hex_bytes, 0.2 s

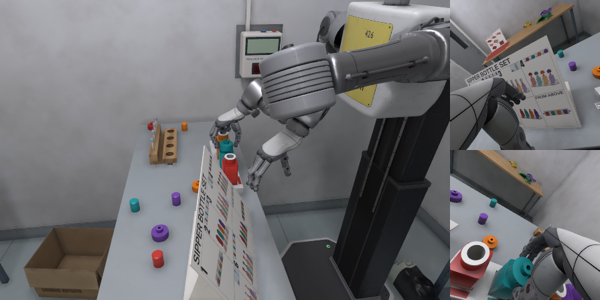R 8 549 971, 0 100 0, -100 0 8, 52, tips 13 16 134, 27 83 135, 8 85 135, -11 47 61. L 130 489 674, 0 100 0, 89 0 46, 104, tips 9 10 133, 25 -112 135, 6 -113 135, -11 -113 131. Base. Camera 696, 0 51 86, 100 -1 0

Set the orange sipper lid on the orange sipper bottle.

8008008008008008006B880980E8007F38098007F37F18018007F3833800800800800800800000800800800800800800800800800800800800800800800
